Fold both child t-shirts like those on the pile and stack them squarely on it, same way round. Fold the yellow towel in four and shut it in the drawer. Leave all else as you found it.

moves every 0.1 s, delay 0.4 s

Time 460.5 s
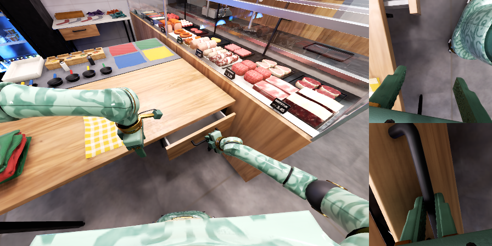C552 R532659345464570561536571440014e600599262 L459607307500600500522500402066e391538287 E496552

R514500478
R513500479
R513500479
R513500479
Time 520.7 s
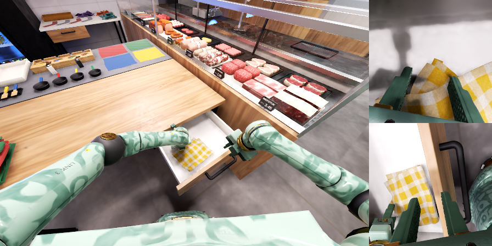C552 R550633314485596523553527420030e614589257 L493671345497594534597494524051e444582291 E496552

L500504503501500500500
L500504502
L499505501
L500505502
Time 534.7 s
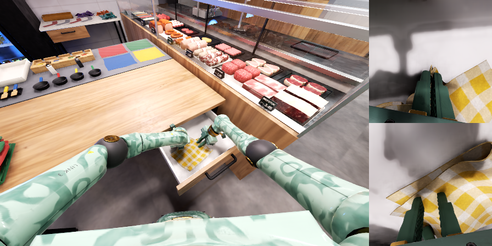C552 R521675345448584486527500404020e560592292 L492673347496594534597495524003e446583290 E496552

L495500496499495502500
L495500496499495502500
L495499496499496502500
L494499496499496502500
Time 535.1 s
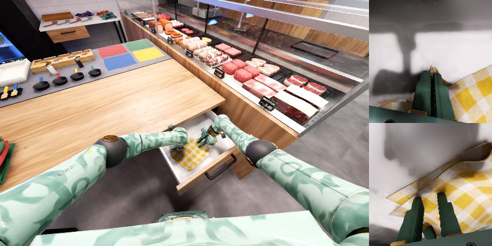C552 R521675345447584486527500404020e560592292 L489673345491594533595498531003e445583290 E496552

L494500496499495502500
L495500496499495502500
L495499496499495501500
L495500496498495501500
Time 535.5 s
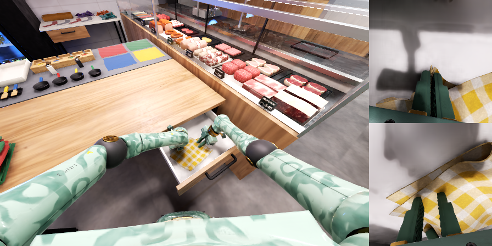C552 R521675345447584486527500404020e560592292 L487673344486594530592501538003e445583290 E496552

L495500496498495501500
L495500495499495502500
L495500495499494502500
L496500495499494501500
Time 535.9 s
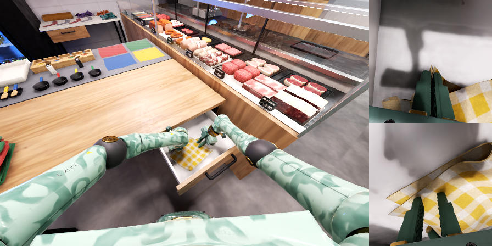C552 R521675345447584486527500404020e560592292 L484673342482594528589504545003e444584289 E496552

L496500495499495501500
L495500495499495501500
L495500495499495501500
L496500495498495502500
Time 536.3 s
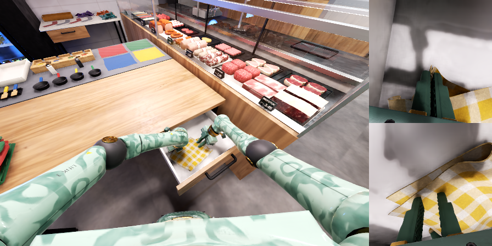C552 R521675345447584486527500404020e560592292 L482673340478595524585507552003e445584289 E496552

L497500495498495502500
L498500497
L499500499500499500500
hold
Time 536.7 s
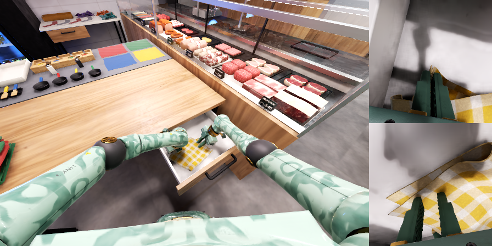C552 R521675345447584486527500404020e560592292 L480673338475595521581509558003e444584289 E496552

hold
L499502500
L499503501500500500514
hold
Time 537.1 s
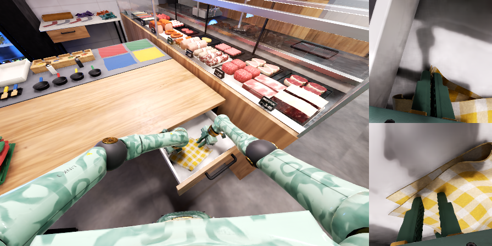C552 R521675345447584486527500404020e560592292 L479673337473595518578511562003e445585289 E496552

L500500501500500500526
hold
hold
hold
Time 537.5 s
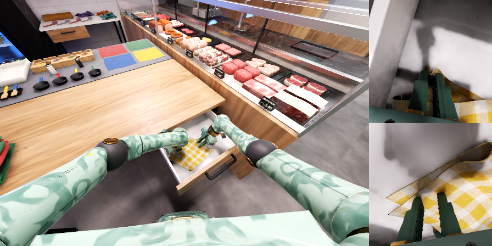C552 R521675345447584486527500404020e560592292 L479674337473595518578511562017e445585288 E496552

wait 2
L499494499
L499486499e489492507
L500480499500502499500e485488509
L502477497500505498503e481488508
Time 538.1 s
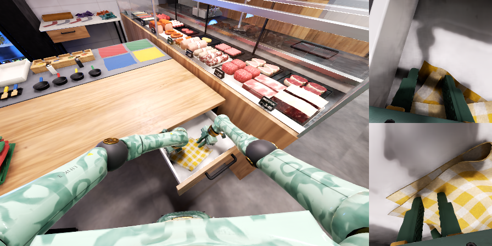C552 R521675345448584486527500404020e560592292 L479674337473595518578511562034e446585288 E496552

L503481495500509497500e478491506
L504486494499513495500
L505487492499515494500
L506487491499516494503
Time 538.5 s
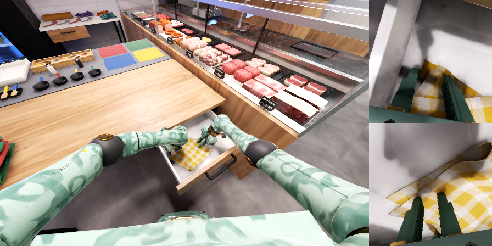C552 R521676345447584486527500404020e560592292 L479669337474595518579510561034e441582291 E496552

L505488492499516496500
L504489493499516498500
L502491494499516499500
L500493495499516501503
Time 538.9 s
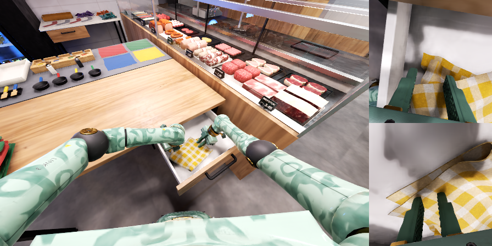C552 R521675345448584486527500404020e560592292 L481661334484596522589504545037e431578293 E496552

L499493496499516502500
L499492496499516502500
L498492495499516501500
L498492494499517501500e492491502
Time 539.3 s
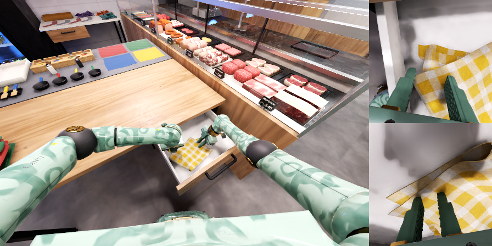C552 R521675345447584486527500404020e560592292 L483656331494597524598501522040e424576293 E496552

L497492494499517502500
L497491494499516502504
L497491494499516502500
L496491494499516502505
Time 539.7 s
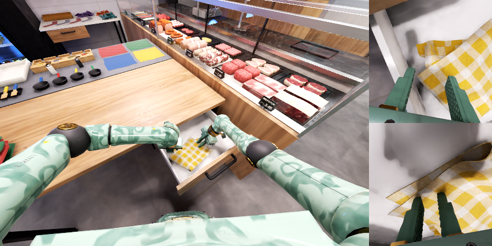C552 R521675345447584486527500404020e560592292 L482653329497597523600504496043e420574293 E496552

L496491493499516502500
L496491493499516502500
L496490493499516501500
L496490493499516501500
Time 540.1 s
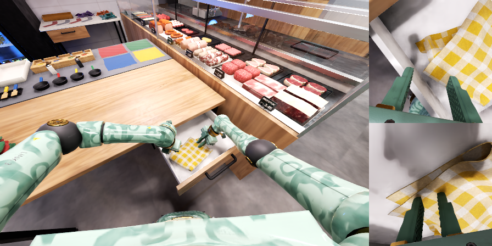C552 R521676345447584486527500404020e560592292 L481650327500597523595507471047e416570294 E496552

L496492495499513502500
L497494496499509501500
hold
L500499499500501500500
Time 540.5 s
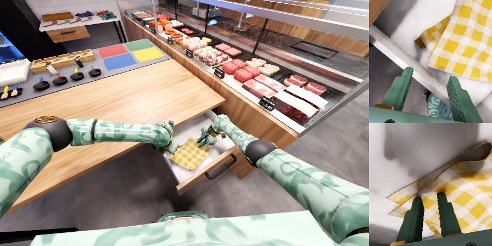C552 R521676345447584486527500404020e560592292 L479645324503598521585509448048e412567294 E496552

hold
hold
R501495501
R501489501
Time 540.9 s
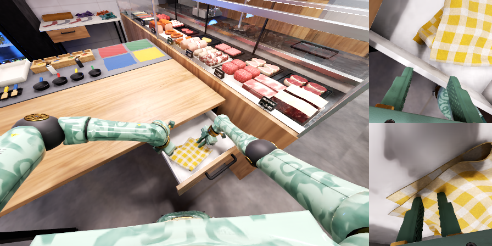C552 R521676345447584486527500404020e560592292 L478643322504598519576510436048e410565294 E496552

R500484502500502499500
R499483502499505499505
R497487503499509498500
R496492505499513497504
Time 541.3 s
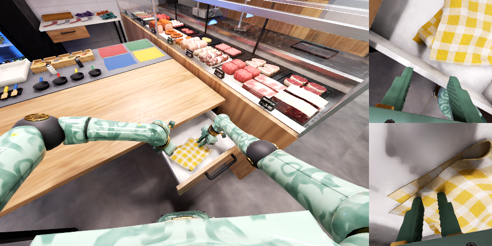C552 R521674345448584486527500404020e561592291 L478643322504598519576510436048e410564294 E496552

R494495505498515497500
R493495506498515497503
R492496507499515497500
R492497507499515497504
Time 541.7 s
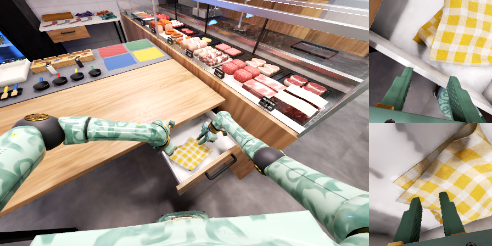C552 R520668347449585490516499401029e567596287 L478643322504598519576510436048e410564294 E496552

R493498506498515497500
R494499506498515497500
R494501505498515497500
R494503504497515497505
